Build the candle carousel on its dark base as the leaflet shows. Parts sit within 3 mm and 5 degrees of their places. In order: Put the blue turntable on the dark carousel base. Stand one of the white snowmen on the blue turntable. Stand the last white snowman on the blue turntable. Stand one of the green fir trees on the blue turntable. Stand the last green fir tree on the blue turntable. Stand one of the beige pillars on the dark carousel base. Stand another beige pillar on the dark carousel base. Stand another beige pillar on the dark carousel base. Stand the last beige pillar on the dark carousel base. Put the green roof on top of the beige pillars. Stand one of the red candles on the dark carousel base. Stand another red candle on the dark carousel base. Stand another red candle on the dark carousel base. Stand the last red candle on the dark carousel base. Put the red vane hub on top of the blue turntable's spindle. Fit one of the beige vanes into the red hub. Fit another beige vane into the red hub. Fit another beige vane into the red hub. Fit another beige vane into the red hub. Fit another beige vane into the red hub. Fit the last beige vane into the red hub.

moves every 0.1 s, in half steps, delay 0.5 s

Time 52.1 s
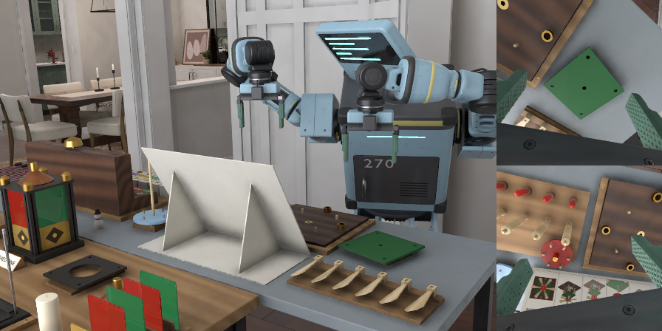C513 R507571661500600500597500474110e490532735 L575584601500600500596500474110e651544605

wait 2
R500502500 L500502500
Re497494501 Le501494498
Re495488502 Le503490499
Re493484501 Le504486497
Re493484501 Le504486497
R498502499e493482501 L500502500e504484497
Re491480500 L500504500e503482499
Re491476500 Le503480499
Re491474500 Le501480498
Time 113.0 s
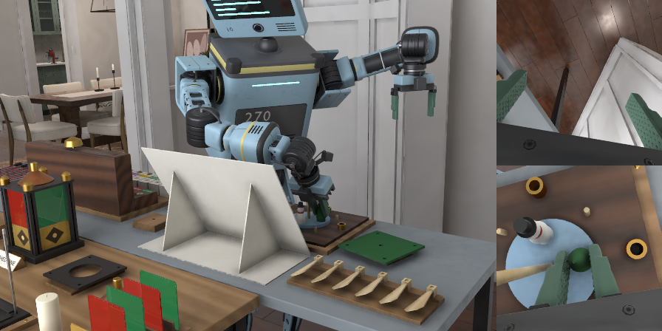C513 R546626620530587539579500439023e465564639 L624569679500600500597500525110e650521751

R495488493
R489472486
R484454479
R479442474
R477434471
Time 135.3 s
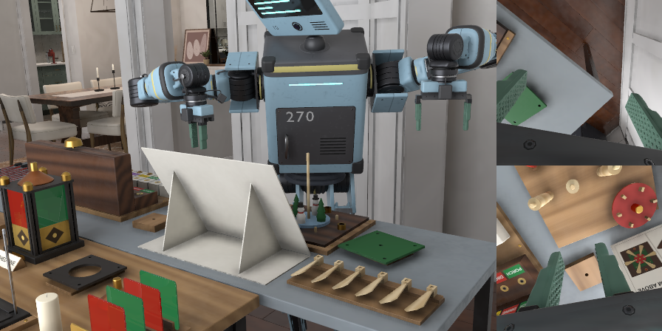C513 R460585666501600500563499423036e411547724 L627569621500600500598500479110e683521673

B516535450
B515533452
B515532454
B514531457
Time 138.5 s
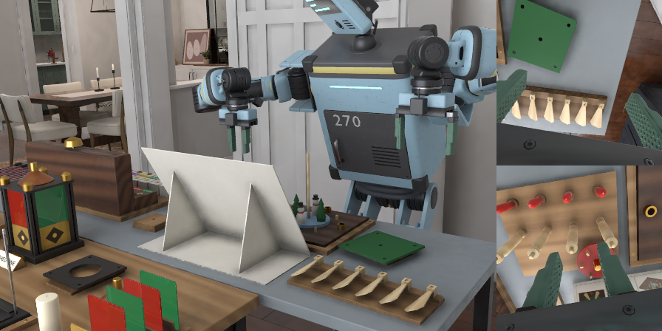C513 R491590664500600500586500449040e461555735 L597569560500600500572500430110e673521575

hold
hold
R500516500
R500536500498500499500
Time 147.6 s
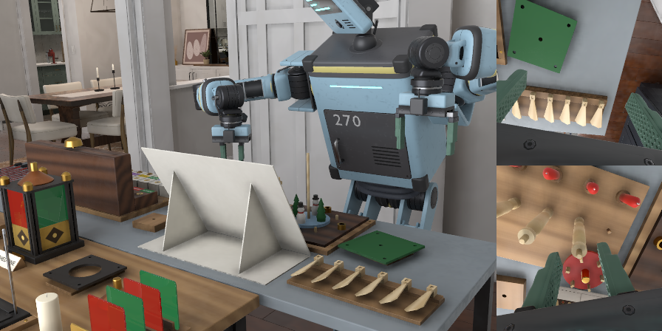C513 R484605665500600500599500483040e462554738 L597569560500600500572500430110e673521575

hold
hold
R502500501500500500460
hold
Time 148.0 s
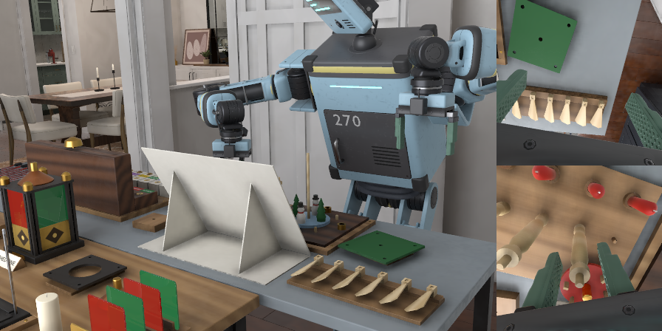C513 R484614665500600501599500483040e462558739 L597569560500600500572500430110e673521575

R500500500
hold
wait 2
R500490500
R500476500
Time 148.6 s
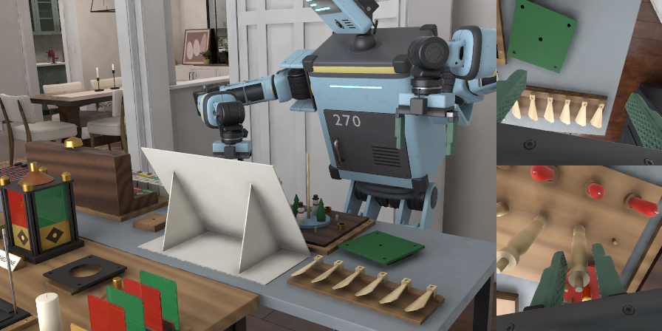C513 R484614665500600500599500483018e462558739 L597569560500600500572500430110e673521575

R504458491e495480488
R512442475
R526436448
R539442417
R550448395500498500500
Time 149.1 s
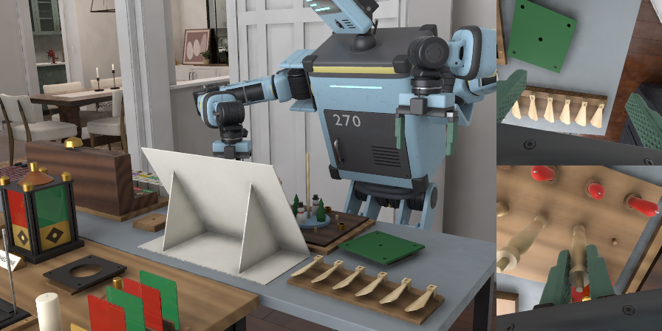C513 R484613665500600500599500483017e462557739 L597569560500600500572500430110e673521575

R554448386
R557448385e527474368
R559450386e536450377
R564456389499498502500e546448384
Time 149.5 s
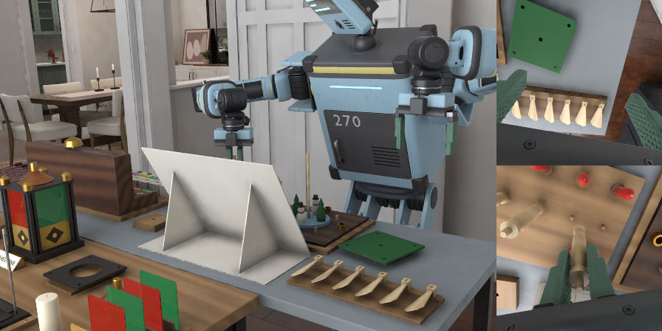C513 R488601657500600500599500483017e461554725 L597569560500600500572500430110e673521575

R570466390e559464386
R579482394498498499500e567482392
R586498402498498499500e573492402
R594524428e571506419
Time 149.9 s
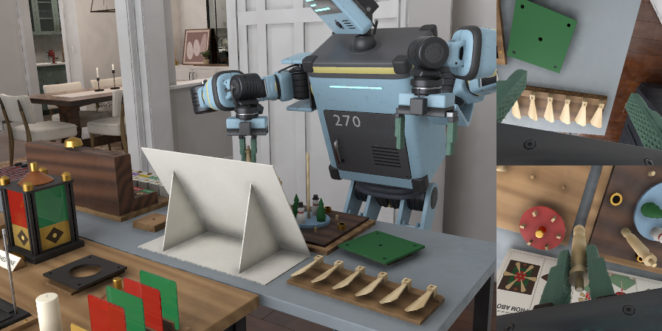C513 R498591635500600501599501484017e464551703 L597569560500600500572500430110e673521575

R599554462498498499500e557526443
R589578493e537542467
R569590514498498499500
R543578517
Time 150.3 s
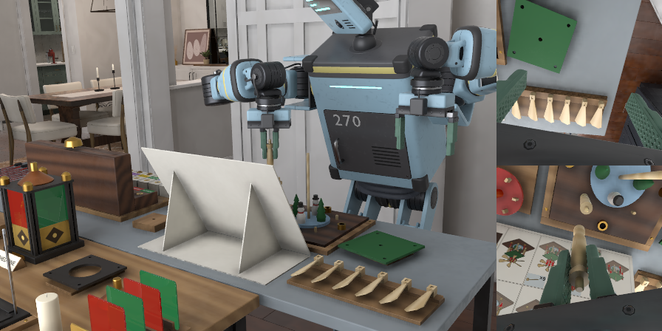C513 R514583611499600501599501485017e477542677 L597569560500600500572500430110e672521575

R521556511
R505532503
R500514500
hold
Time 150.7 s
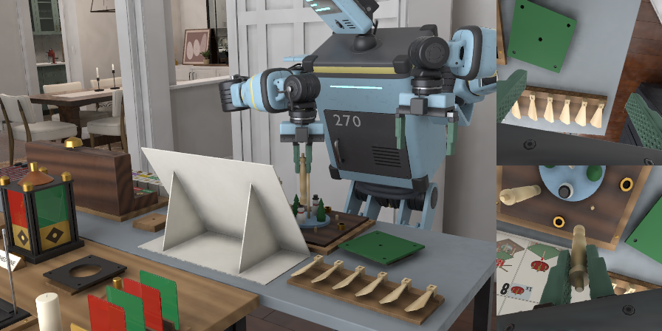C513 R536596602499600500599501486017e490550663 L597569560500600500572500430110e673521575

hold
hold
hold
R500504500
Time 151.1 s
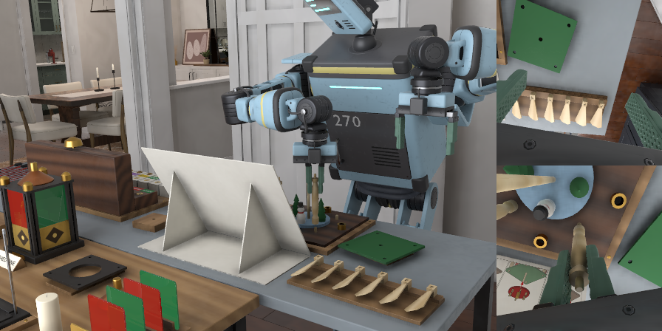C513 R540607604499600500599501487017e491555663 L597569560500600500572500430110e673521575

R501508503
R501512503
R500512500
R500514500
R500516500
R500514500
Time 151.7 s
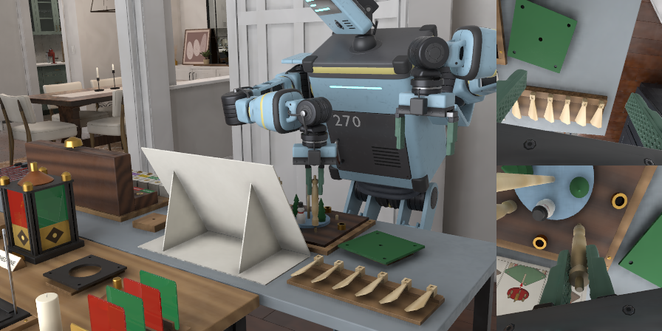C513 R540607604499600500599501487017e491555664 L597569560500600500572500430110e673521575

R500512500
hold
hold
hold
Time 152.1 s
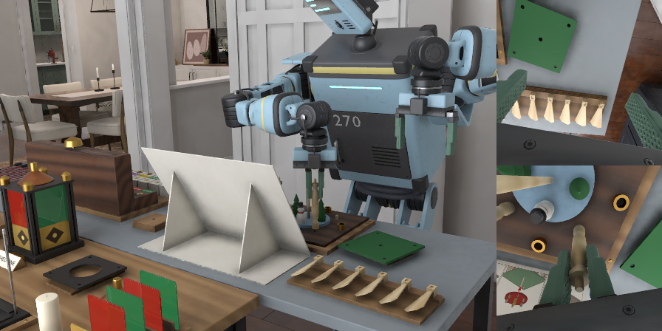C513 R540610604499600500599501487017e491557664 L597569560500600500572500430110e673521575

R500500500502500501513
hold
hold
hold
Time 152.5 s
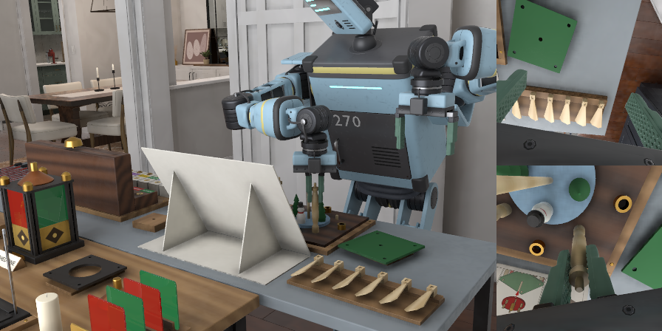C513 R540612604499600500599501487017e491558664 L597569560500600500572500430110e673521575

hold
hold
hold
hold
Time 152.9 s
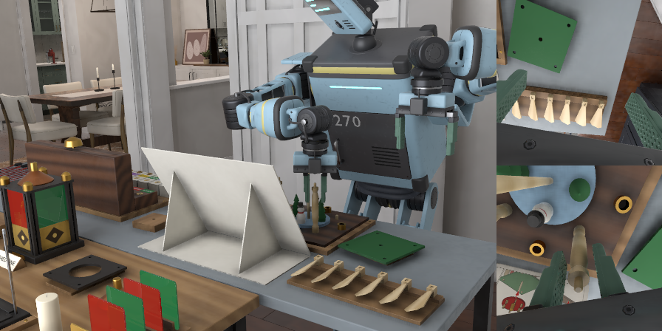C513 R540612604499600501599501487030e491558664 L597569560500600500572500430110e673521575

R500498500500500500510
R500486500
R500468500
R500446500
R499432502e496458498
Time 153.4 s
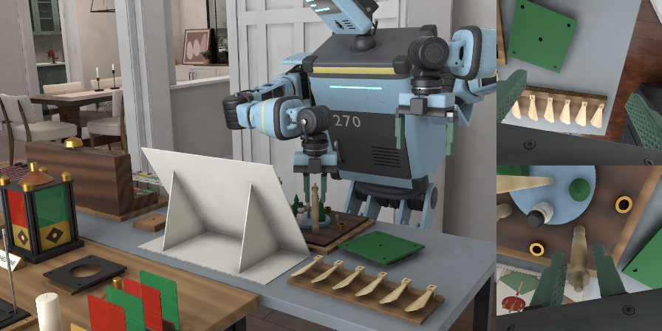C513 R540612604499600500599501487030e491558664 L597569560500600500572500430110e673521575

R492426507
R479428521
R454442548
R430456573
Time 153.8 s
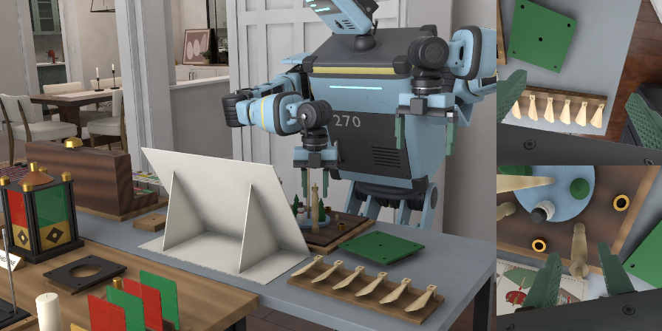C513 R540605604499600500599501487040e491554663 L597569560500600500572500430110e673521575

R416468588500502500500e422488589
R409472593e425482601
R407480597e429470616
R407486597501502498500e438476625
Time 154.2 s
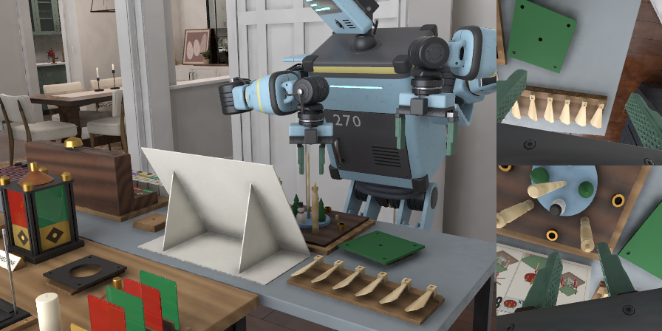C513 R537592608499600500599501487040e489547665 L597569560500600500572500430110e673521575

R406496599e449496629
R406502599e462502635
R406510599502502501500
R407516597
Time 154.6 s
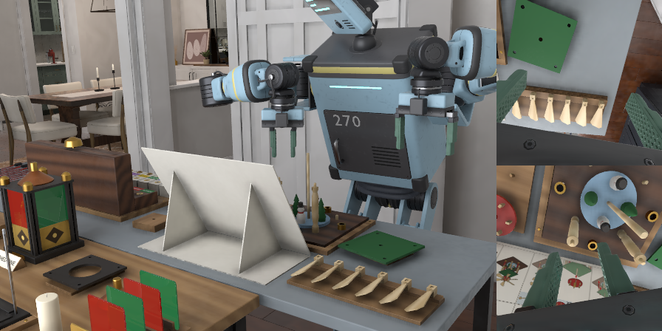C513 R518585627499600500599501486040e473544683 L597569560500600500572500430110e673521575

R408528595
R413532591500502500500
R426540577
R444544559
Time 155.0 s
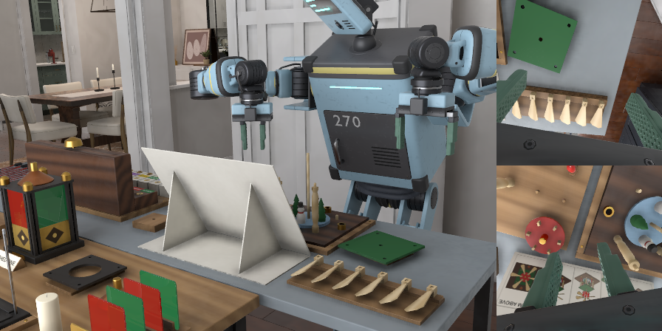C513 R496584651500600500599500484040e461542719 L597569560500600500572500430110e673521575

R468542533
R488534512
R496520503
hold
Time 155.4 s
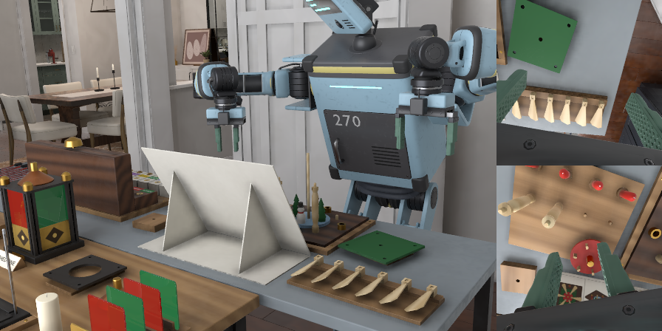C513 R477591670500600500599500483040e462545745 L597569560500600500572500430110e673521575

hold
hold
R501516498
R501536498
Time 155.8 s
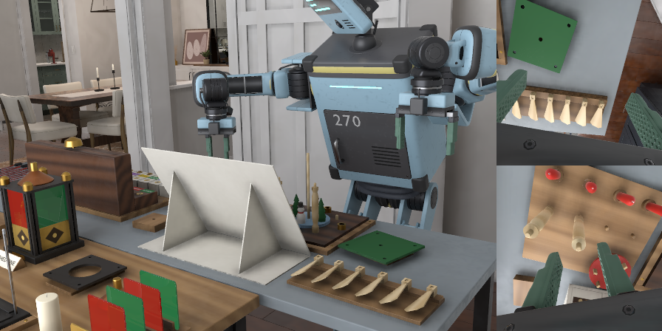C513 R473598675500600500599500483040e464547751 L597569560500600500572500430110e673521575

R498552499
R498558499
R500554500e500508500
R500542500
R500522500
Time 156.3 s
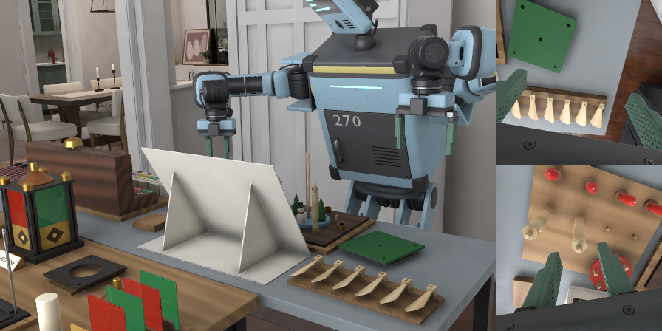C513 R473600675500600500599500483040e464547751 L597569560500600500572500430110e673521575

hold
R500500500
hold
hold
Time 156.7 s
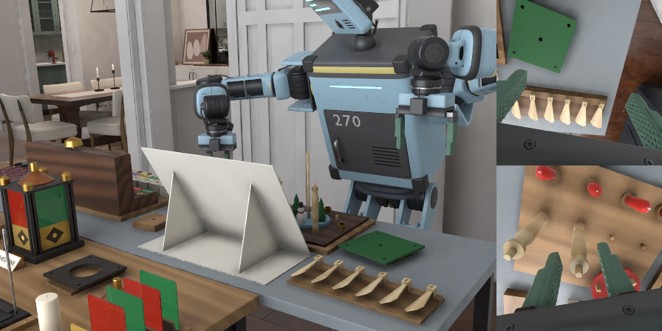C513 R473611675500600500599500483040e464550751 L597569560500600500572500430110e673521575

R500500500500500500460
hold
hold
hold
hold
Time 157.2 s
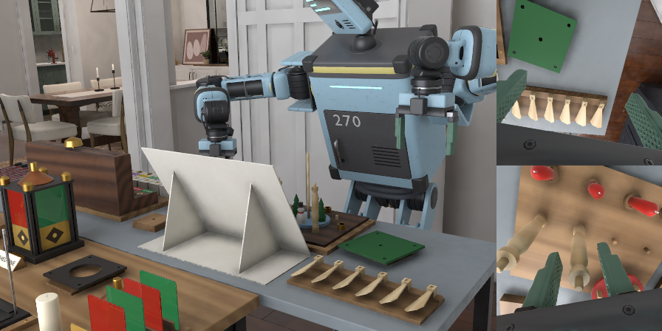C513 R473614675500600500599500483040e464551751 L597569560500600500572500430110e673521575

hold
R500492500
R500476500
R500456500
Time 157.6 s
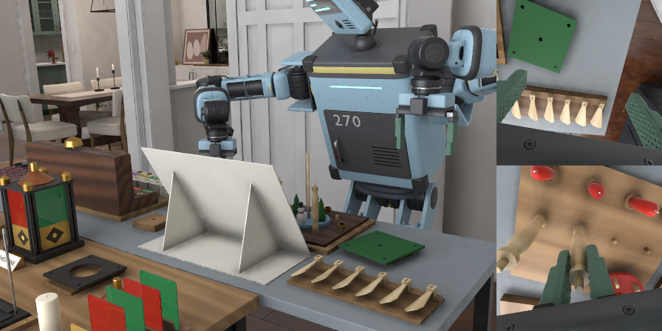C513 R473614675500600500599500483017e464551751 L597569560500600500572500430110e673521575

R500436500
R509430496
R523434489
R550450476
R582470460500498500500e485492435
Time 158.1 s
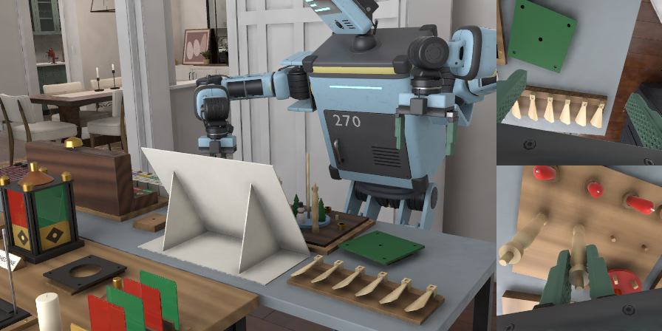C513 R473611675500600500599500483017e464550751 L597569560500600500572500430110e673521575

R608484449e485494405
R618490442500498500500e487500386
R622494442e496502373
R622496442500498500500e510498362
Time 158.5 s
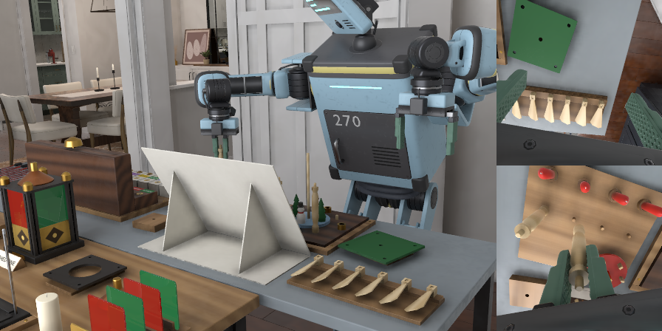C513 R478595672500600500599500483017e463547747 L597569560500600500572500430110e673521575

R622504442501496498500e523500360
R621512441e535506361
R605530450e542518380
R579552461498498499500
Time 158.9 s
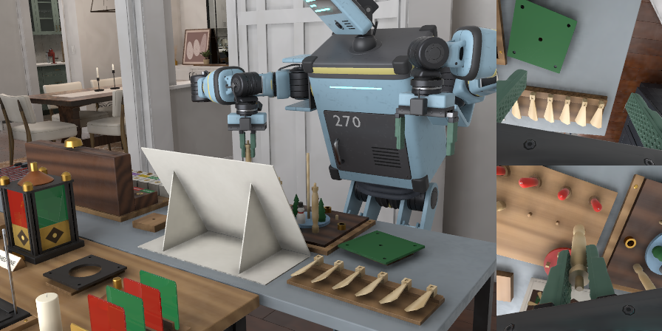C513 R503593660499600500599501485017e460546724 L597569560500600500572500430110e672521575

R549562477
R521550490
R504530497
R500512500
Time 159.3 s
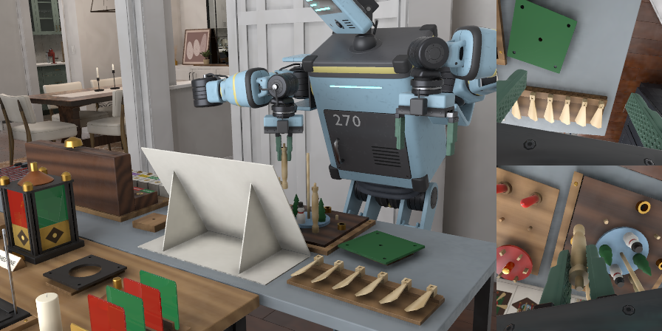C513 R528596648499600501599501486017e467547694 L597569560500600500572500430110e672521575

R500502500
hold
hold
hold
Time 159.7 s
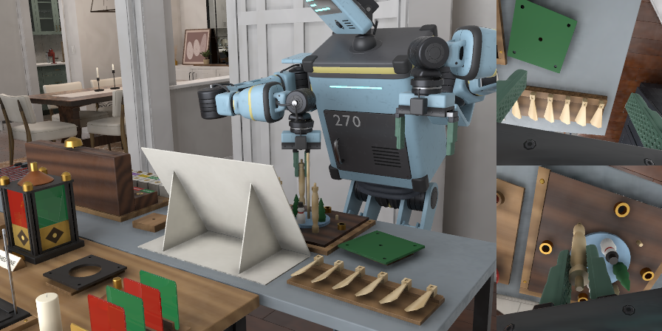C513 R535606645500600500599500487017e471554688 L597569560500600500572500430110e673521575

R500504500
R498508499
R498510499
R500512500
R502514501
R500516500
